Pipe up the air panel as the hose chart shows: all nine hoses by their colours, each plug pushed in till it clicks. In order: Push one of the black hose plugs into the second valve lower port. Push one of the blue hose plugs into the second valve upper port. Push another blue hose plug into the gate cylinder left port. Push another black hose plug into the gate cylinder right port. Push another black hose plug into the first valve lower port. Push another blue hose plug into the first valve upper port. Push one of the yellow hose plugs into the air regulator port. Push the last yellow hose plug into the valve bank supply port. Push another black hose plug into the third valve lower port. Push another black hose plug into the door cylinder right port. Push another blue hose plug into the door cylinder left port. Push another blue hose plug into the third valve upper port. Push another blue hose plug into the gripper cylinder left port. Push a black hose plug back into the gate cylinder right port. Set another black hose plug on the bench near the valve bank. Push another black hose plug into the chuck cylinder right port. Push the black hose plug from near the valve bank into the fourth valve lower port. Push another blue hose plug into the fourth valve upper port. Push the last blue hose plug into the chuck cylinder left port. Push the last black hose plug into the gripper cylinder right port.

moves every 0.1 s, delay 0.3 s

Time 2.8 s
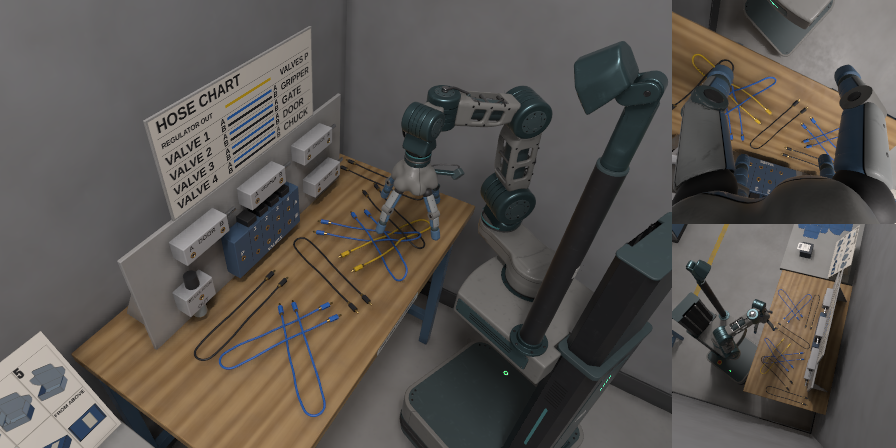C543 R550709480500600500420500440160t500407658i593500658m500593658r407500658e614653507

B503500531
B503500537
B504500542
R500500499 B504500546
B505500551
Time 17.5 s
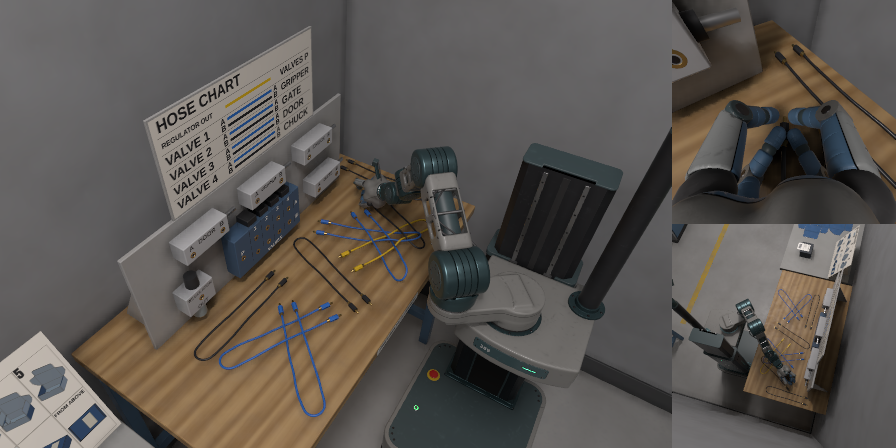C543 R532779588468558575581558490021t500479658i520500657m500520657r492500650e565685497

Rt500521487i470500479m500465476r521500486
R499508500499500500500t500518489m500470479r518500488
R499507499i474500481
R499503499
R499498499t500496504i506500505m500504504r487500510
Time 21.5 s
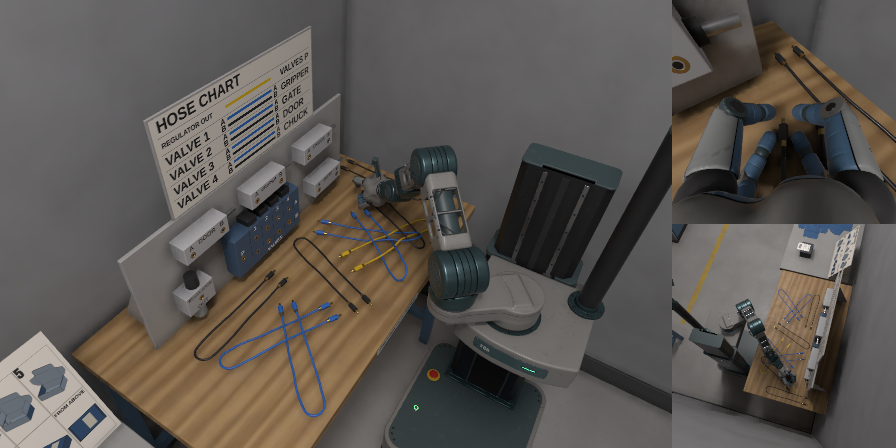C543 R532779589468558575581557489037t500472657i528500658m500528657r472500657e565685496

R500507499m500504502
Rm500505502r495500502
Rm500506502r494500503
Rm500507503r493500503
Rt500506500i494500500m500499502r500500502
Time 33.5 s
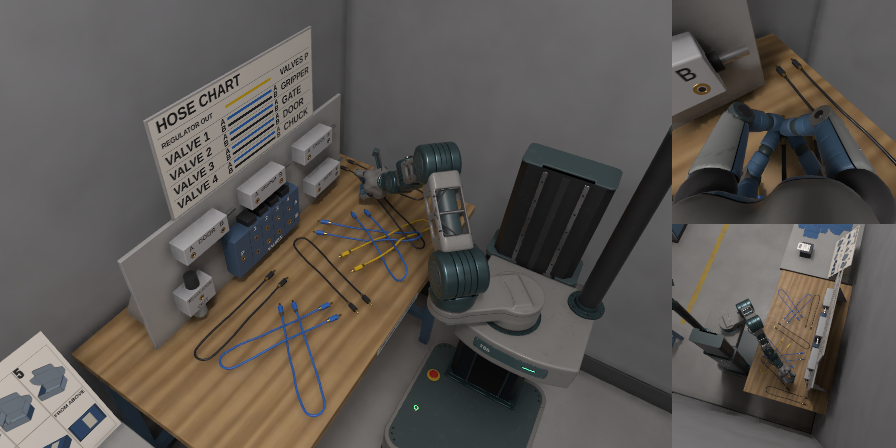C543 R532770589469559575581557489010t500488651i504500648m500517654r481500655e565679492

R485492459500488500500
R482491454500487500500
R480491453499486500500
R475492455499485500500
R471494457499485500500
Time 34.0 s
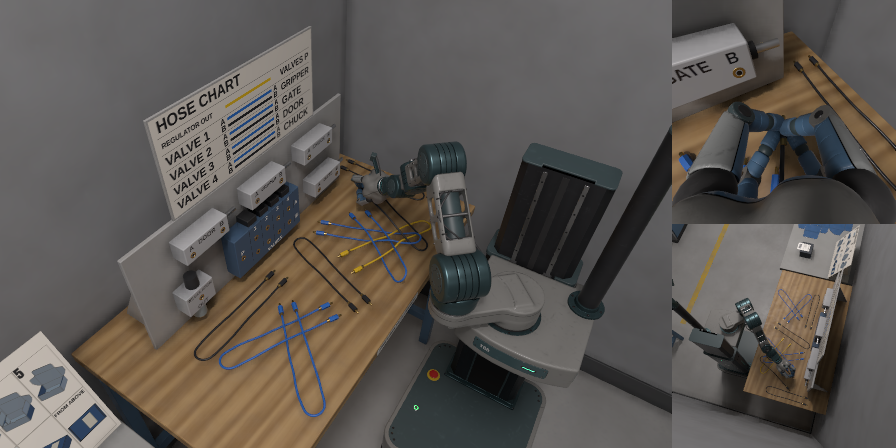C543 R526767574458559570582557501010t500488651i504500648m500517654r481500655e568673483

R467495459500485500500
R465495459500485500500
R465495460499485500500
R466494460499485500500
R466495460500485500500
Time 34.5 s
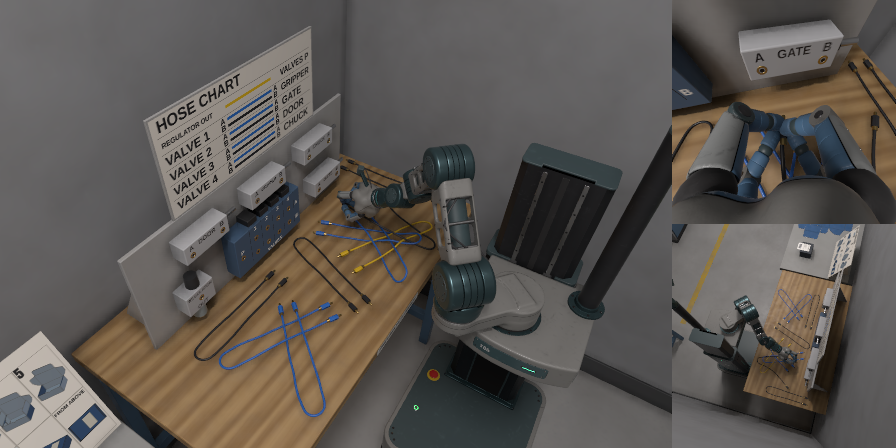C543 R511763550442559556579557523010t500488651i504500648m500517654r481500655e567669474

R466495460500485500500
R465496460499485500500e493500487
R466497460499485500500
R467498459500486500500
R467497460500487500500
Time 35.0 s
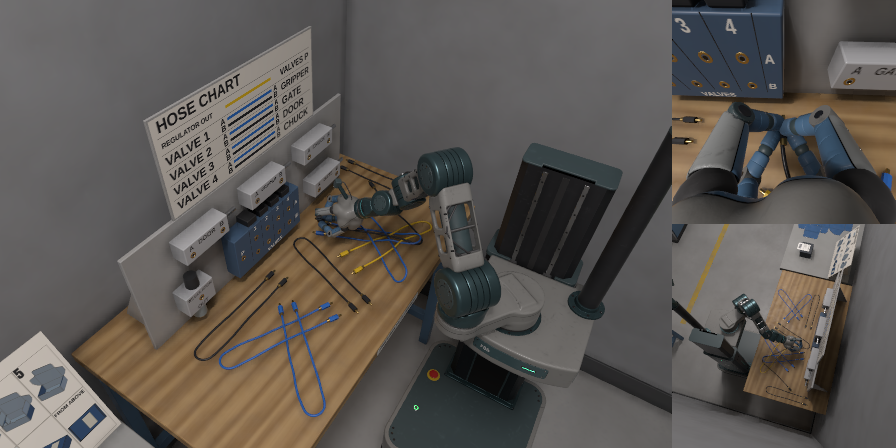C543 R492760528429559538570557543010t500488651i504500648m500517654r481500655e563668467

R470498465500491500500
R474499471
R480499481500505500500
R484499489500513499500
R486500495500517499500
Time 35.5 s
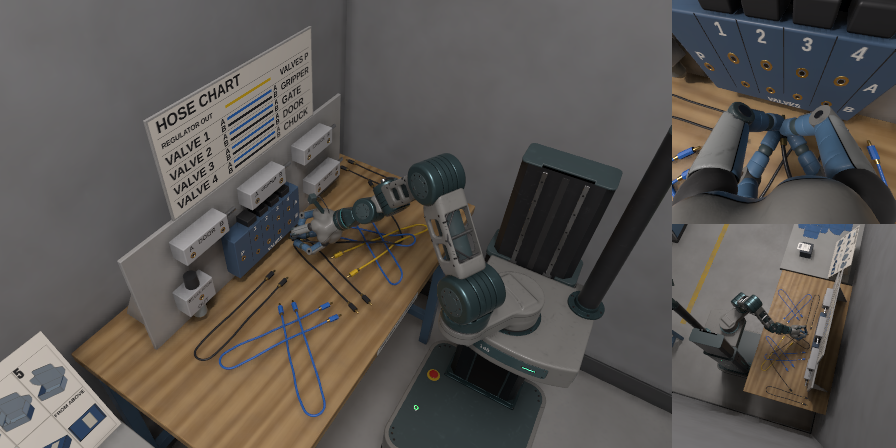C543 R473759506423560521560557557010t500488651i504500648m500517654r481500655e557668460

R487501500500518500500
R489502503500516500500
R491501504500512500500
R495501504501507500500
R498501502
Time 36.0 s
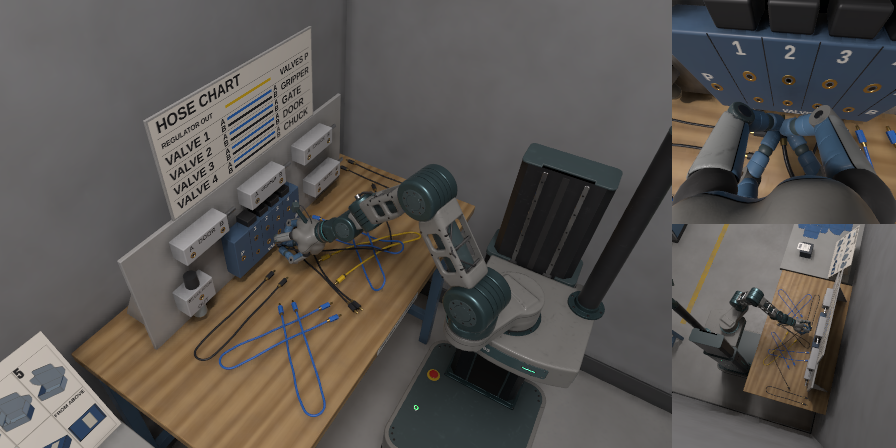C543 R466760504431561540573557539010t500488651i504500648m500517654r481500655e550668448

hold
hold
hold
hold
hold
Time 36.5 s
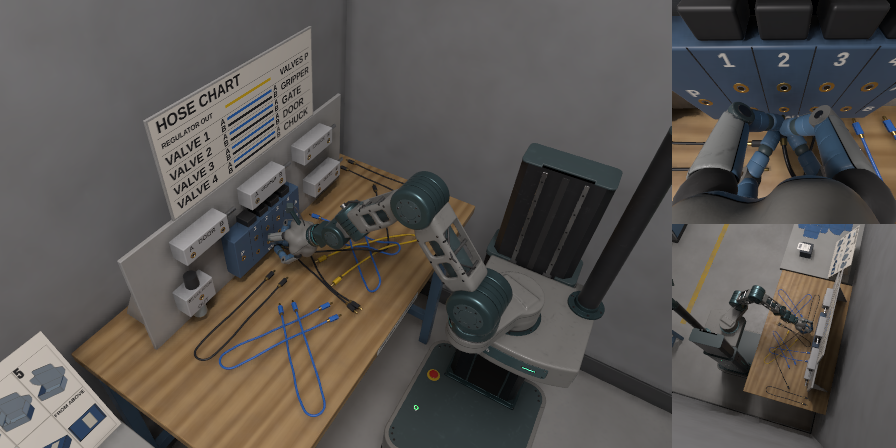C543 R464760505434560544575556535010t500488651i504500648m500517654r481500655e548669447

hold
hold
hold
hold
hold
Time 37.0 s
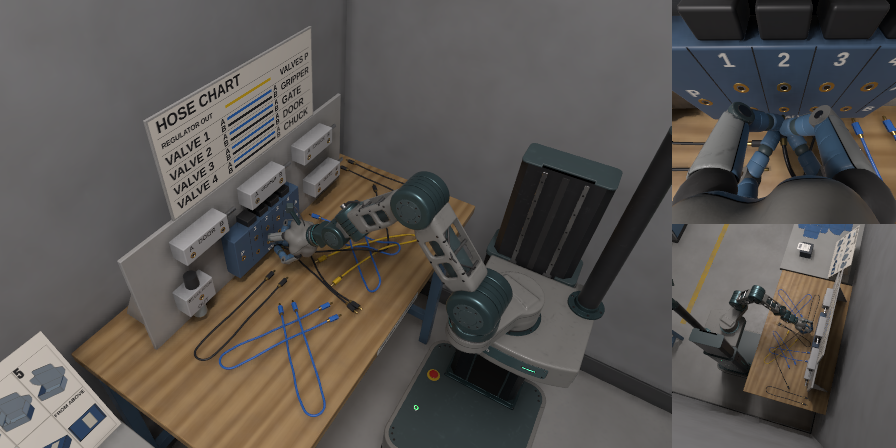C543 R464760505434560544575556535010t500488651i504500648m500517654r481500655e548669447

hold
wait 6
R498499502501501501500
R496499504502502503500
R495500504
R496502503
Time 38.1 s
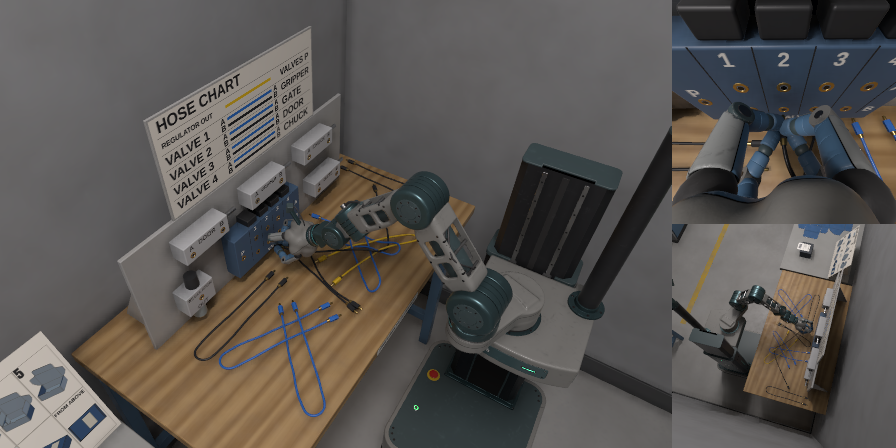C543 R464760506434560545575557535010t500488651i504500648m500517654r481500655e548670447

R497502502
R498503501
R498502501
R497501502500500501500
R497499502503500504500
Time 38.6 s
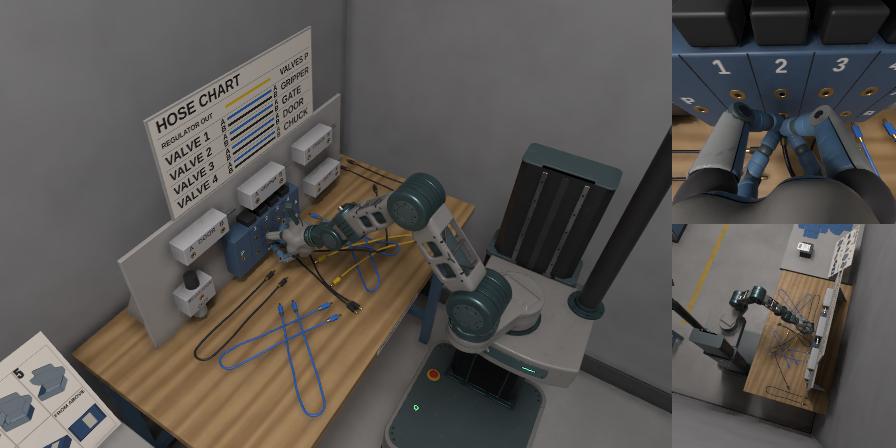C543 R462761507433558547574558535010t500488651i504500648m500517654r481500655e546671448

R496499503505500507500
R494499504504500507500
R492499505503500504500
R492497505
R492497505
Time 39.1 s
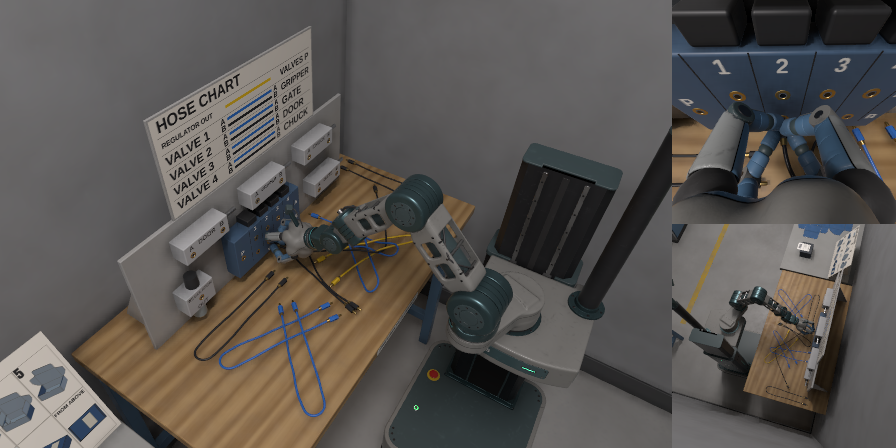C543 R461761508429551549570561538010t500488651i504500648m500517654r481500655e545673449

hold
R496499503
R497499502
R499498500
hold
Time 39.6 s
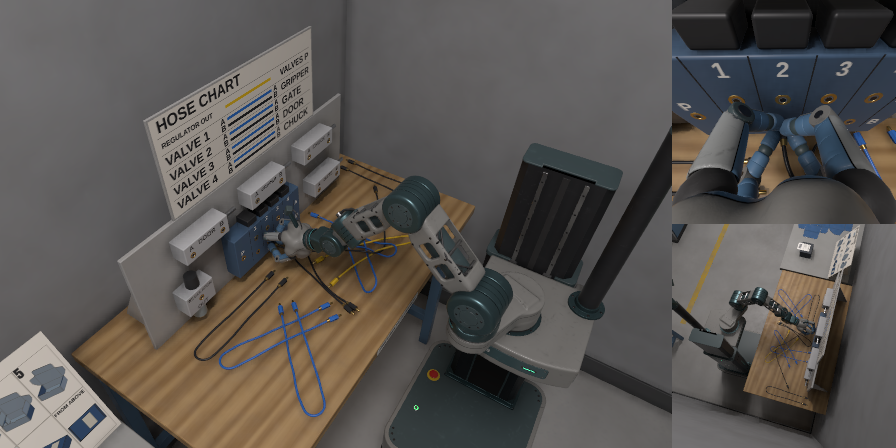C543 R460761509429550549569561538010t500488651i504500648m500517654r481500655e544674449

hold
R499498501
hold
hold
hold
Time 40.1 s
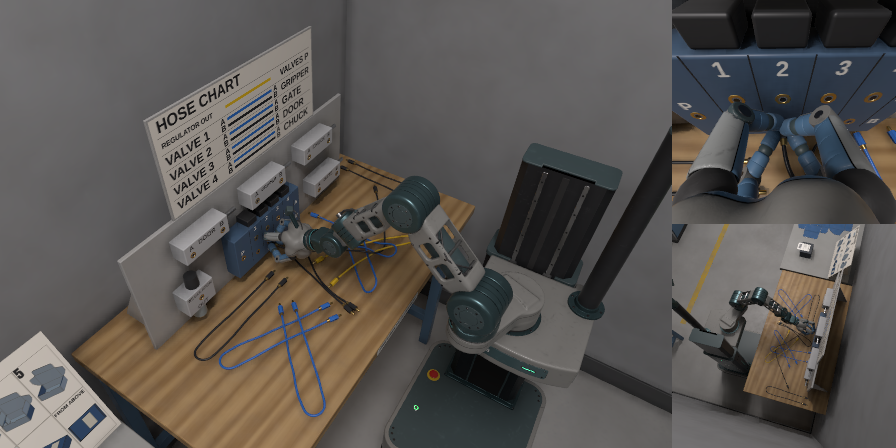C543 R460761509429549549569561538010t500488651i504500648m500517654r481500655e545674449

hold
hold
hold
hold
hold
hold
R499498501500500501500
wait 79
R500498500
Rt500505497i494500496m500479487r523500486
R501498499t500494503i510500505m500495497r506500497
R503498498t500485506i522500509m500509502r493500502
R506498496t500485506i523500509m500511503r491500503
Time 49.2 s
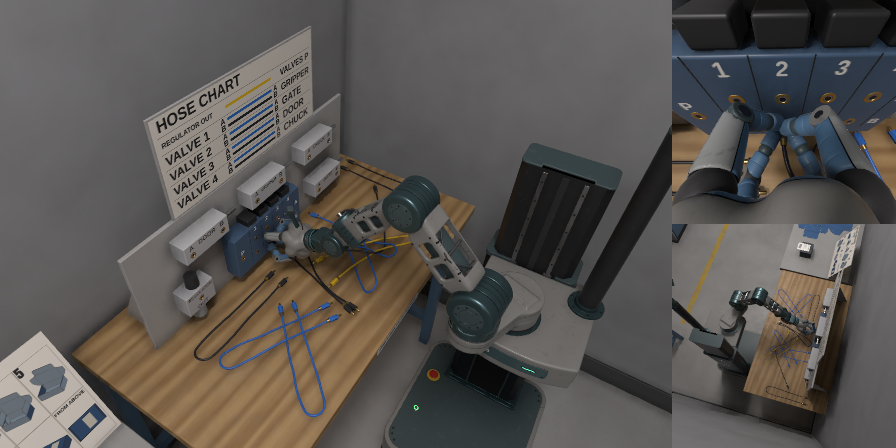C543 R460761509428549549569562538011t500488651i504500648m500518654r481500655e545674449

R508497495t500485506m500511503r491500503
R508493495t500488504m500506502r494500501
R509489494500501500500m500502501r498500500
R516481493500504499500t500500499i501500500m500499500
R522476495499507499500t500504499r501500500
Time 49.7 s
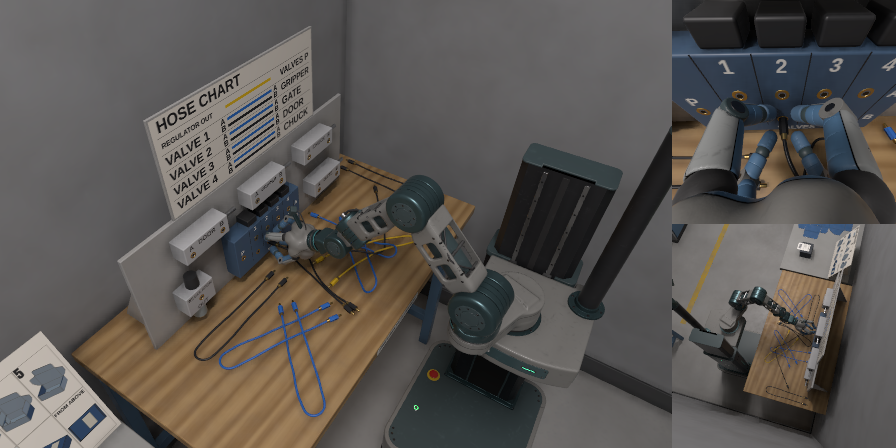C543 R463759507428549549568562539040t500470658i528500657m500529658r471500658e547672447

R526480507499510499500
R528488522499512498500
R528496534498514498500
R528501540498514498500
R529503542498514498500
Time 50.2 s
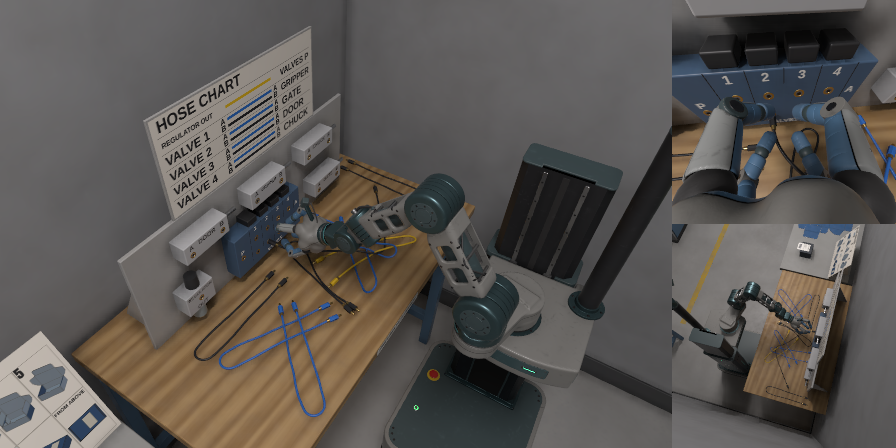C543 R475750509436550558574561528038t500471658i529500657m500529658r471500658e555665440

R529503542499514498500
R529503541499514499500
R529503540498514499500
R530503540498515499500
R530504539498515499500
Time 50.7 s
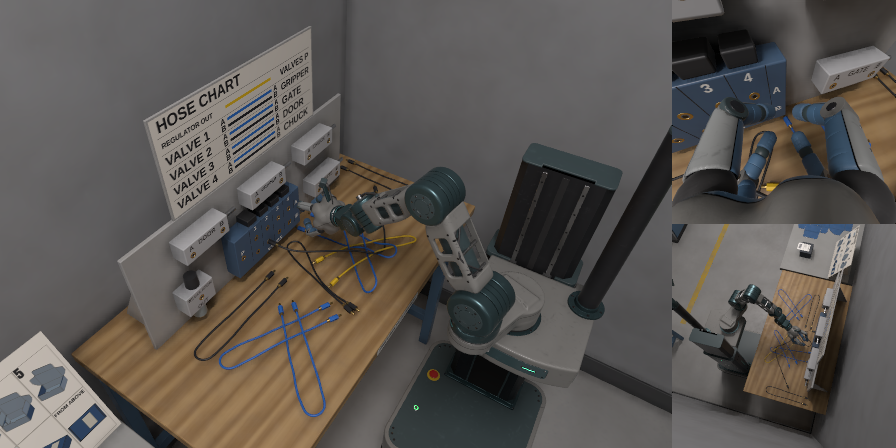C543 R492751534456554572580560504038t500472658i529500657m500529658r472500658e555666447

R527510534498514499500
R523519529499513499500
R517529521499512499500
R512534514499510499500
R507528508
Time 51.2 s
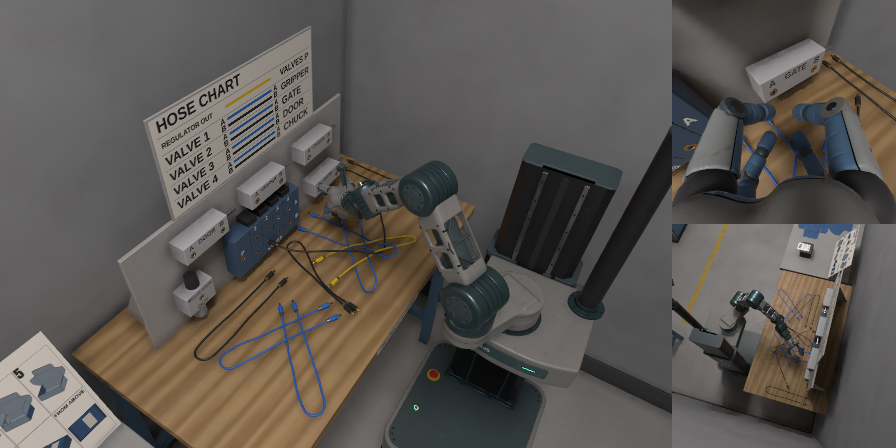C543 R507758552477558578579558481038t500472658i529500657m500529658r472500658e552670457

R504518505500502500500
R503509502
R501503500500501500500
hold
hold
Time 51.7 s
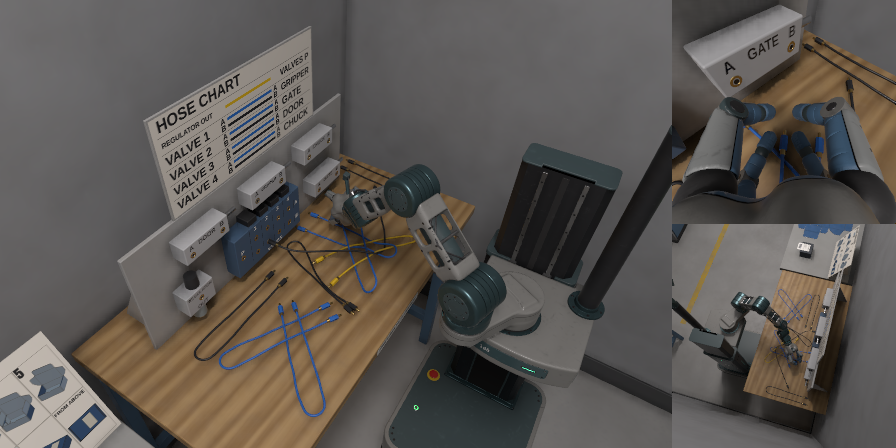C543 R511769556483559579578557474038t500472658i529500657m500529658r472500658e547677464

R499508496500503500500
R499516493500507500500
R499520493500507500500
R500518495500505500500
R501512495
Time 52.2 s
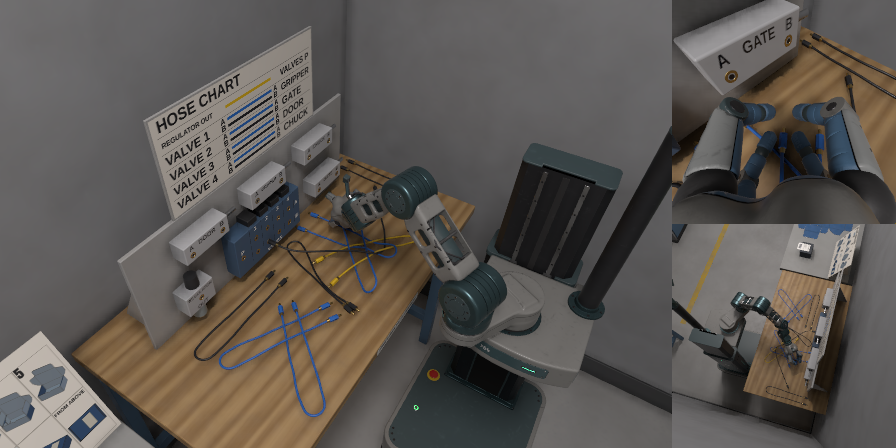C543 R511772554487559580576557470038t500472658i529500657m500529658r472500658e544680463

R501506493
R502502489
R502501485
R502498484
R502493489r498500500
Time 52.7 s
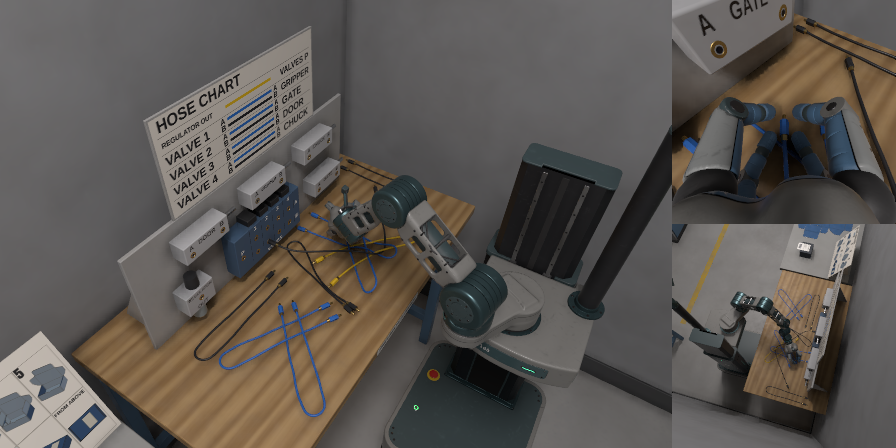C543 R511778551490559580575558467038t500472658i529500657m500529658r473500657e541684462

R500484505
R498478519
R497482520
R499490512
R499496505
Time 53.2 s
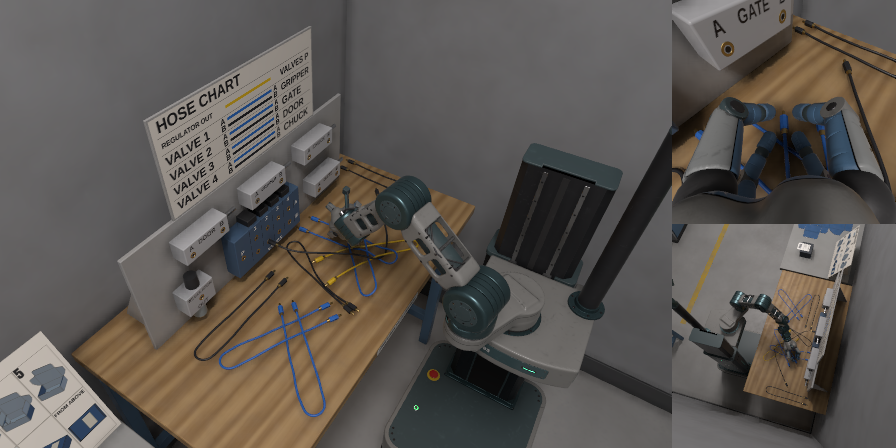C543 R511772550490559580575558467038t500472658i529500657m500529658r471500657e543680460

hold
R500500500
hold
hold
hold
R500507499500499500500
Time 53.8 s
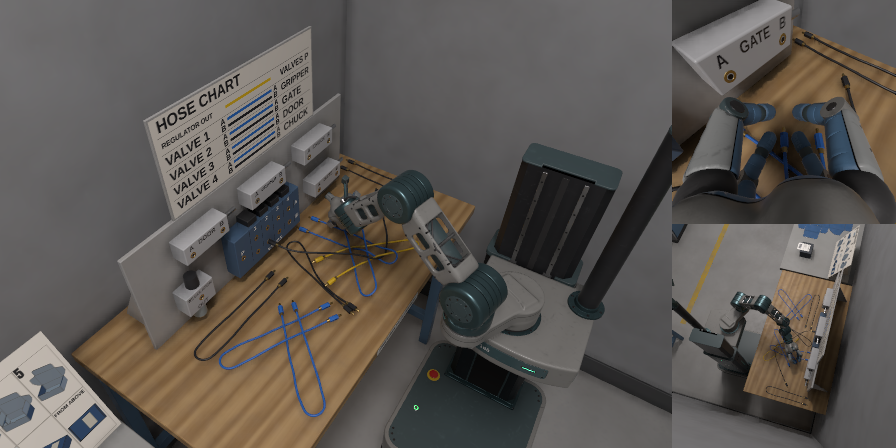C543 R511769553491559580575557467038t500472658i529500657m500529658r471500657e543679461

R500515497500497500500
R501519497500496500500
R501518498500497500500
R501514499
R500510500
R500507500
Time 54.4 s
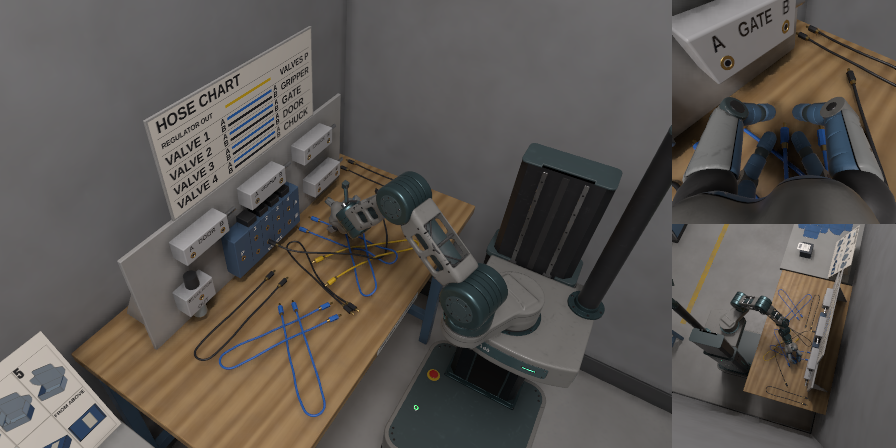C543 R511775552487559580576557470038t500472658i529500657m500529658r471500657e543683463

R501508500t500507500i494500500m500494500r504500501
R501508501t500504499i497500499m500497499r501500500
R501508501500500499500t500509496i486500495m500487495r510500496
R502507501t500516492i476500488m500477489r521500490
R503506501t500522488i467500480m500468480r530500482
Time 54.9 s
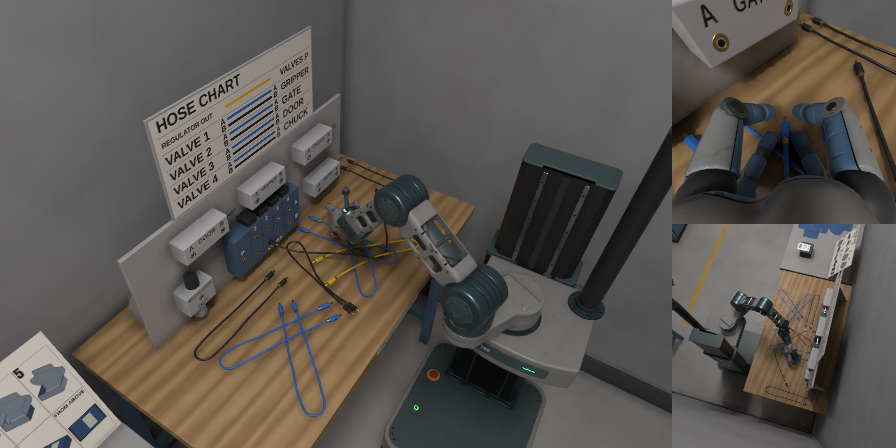C543 R510779552486559580576558471028t500476658i525500657m500523657r478500656e542685464

Rt500517490i474500483m500468480r529500482
Rt500511494i483500489r529500482
Rt500511494m500469480
hold
R503501501t500512493m500468479r529500481
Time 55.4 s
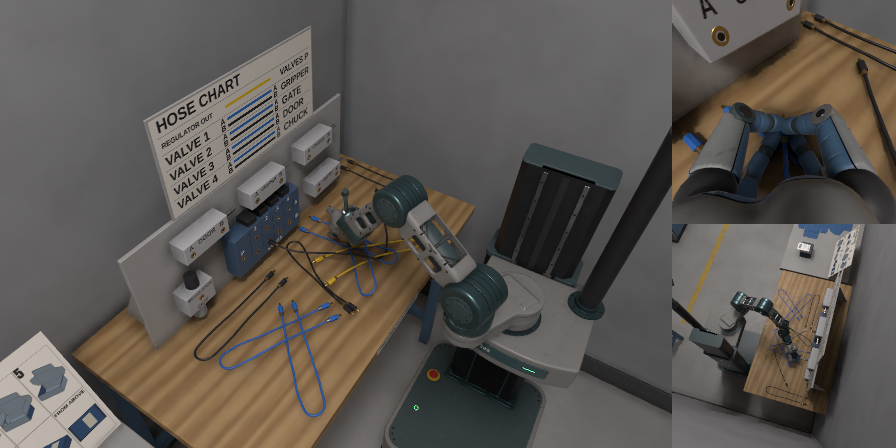C543 R510780552486559580576558471010t500489651i506500648m500518655r482500654e541685464

R503497501i484500488
R503488501r530500481
R501479501
R500476500
R500480500
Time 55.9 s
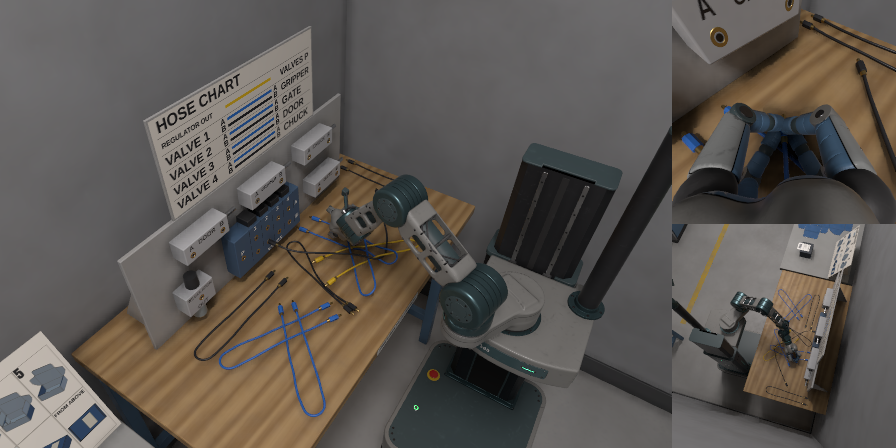C543 R511778552487559580576557470010t500489651i506500649m500518655r482500654e542684464

R500488500
hold
hold
hold
hold
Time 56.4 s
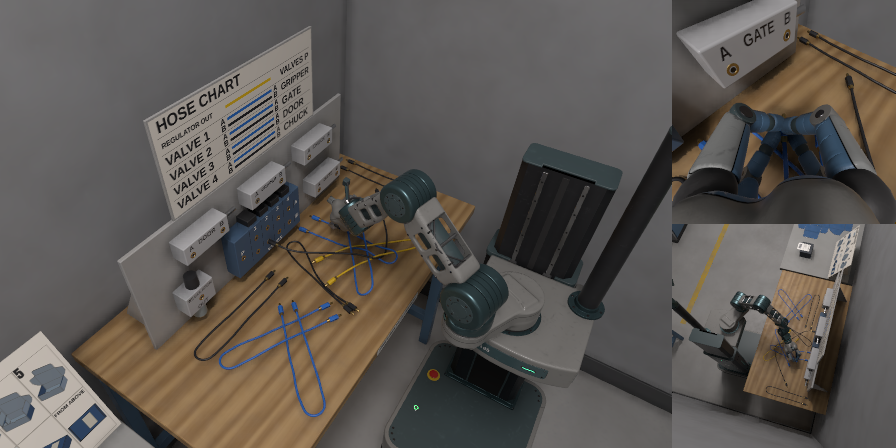C543 R511770552487559580577557470010t500489651i506500649m500519655r482500654e545679461

hold
hold
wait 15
R498493498500498500500
R495484494500495500500
R490472488500491500500
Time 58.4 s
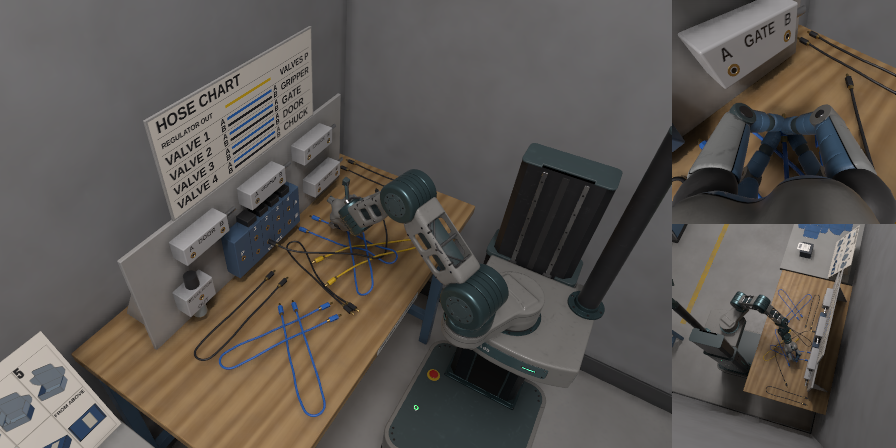C543 R511770552487559580577557471010t500489651i506500649m500519655r482500654e545679461

R486465483500487500500
R481467476500485500500
R477474470500484500500
R473482463501484501500
R471488459501484501500
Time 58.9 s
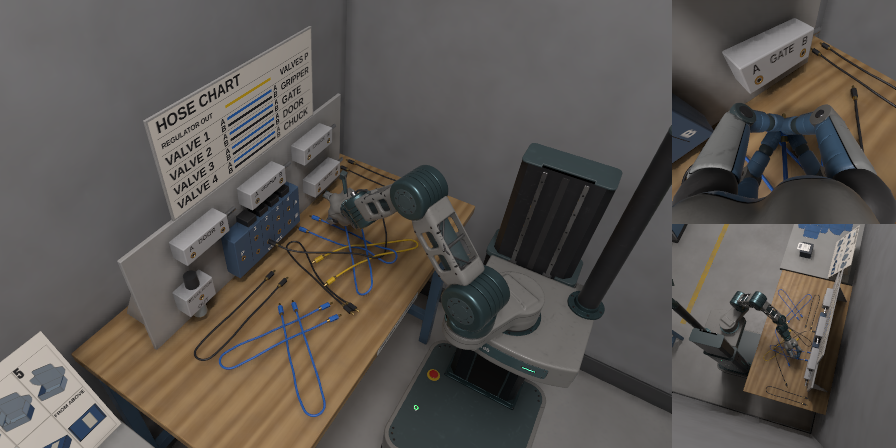C543 R504756544473558576581557485010t500489651i506500649m500519655r482500654e553669453

R471491456500484500500
R471491456500483500500
R472490456500483501500
R473491456500484501500
R473492459500484500500
